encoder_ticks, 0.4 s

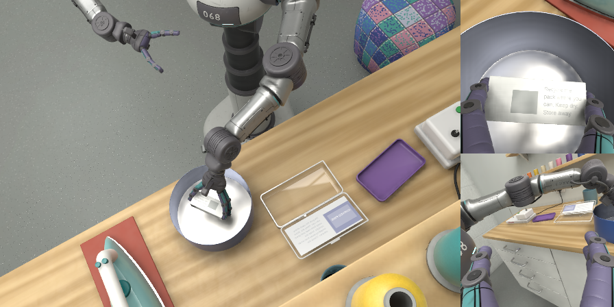R joints 141 79 30 138 14 -27 -5, 250 -90 1063, 17 98 -7, 95 -18 -25, 83, tips 0 -50 96, 8 49 97, -8 49 97. L joints 93 11 75 42 87 47 -63, 567 98 941, 60 -12 -79, -17 -98 2, 83, tips 0 48 96, 8 -46 97, -8 -50 96. Torso joints 312. Camera 797 341 1927, -34 -21 -91, -28 95 -12
3656,2952,2386,3616,2210,1737,1990,83,0,-50,96,8,49,97,-8,49,97,3104,2175,2907,2527,3037,2585,1333,83,0,48,96,8,-46,97,-8,-50,96,312

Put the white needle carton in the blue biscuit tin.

3656,2952,2386,3616,2209,1737,1990,83,0,-50,96,8,49,97,-8,49,97,3023,2144,2896,2459,3026,2513,1315,70,0,40,99,8,-37,100,-8,-43,98,312
